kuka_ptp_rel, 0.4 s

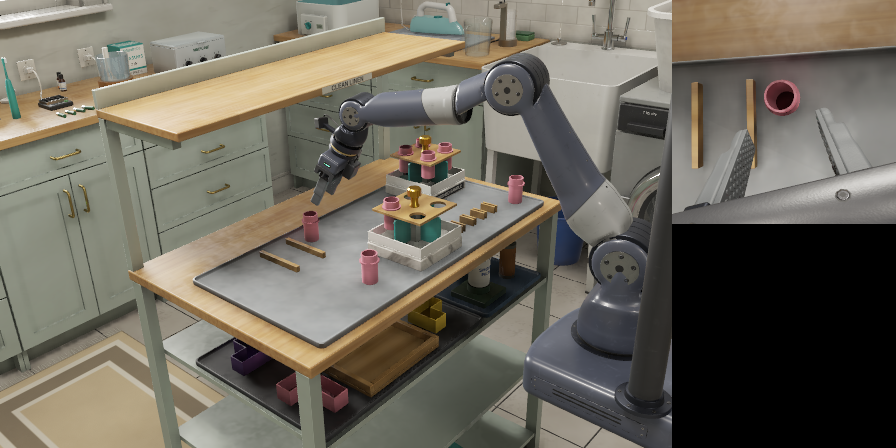R joints -13 42 58 0 53 -2, 694 126 130, 44 11 -89, 26 -97 1, 54. Torso joints 367. Base. Camera -414 1158 761, 65 -63 -42, -71 -70 -5

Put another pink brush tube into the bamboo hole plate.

PTP_REL {A1 -0.42, A2 2.12, A3 -2.73, A4 -0.76, A5 0.44, A6 2.10}
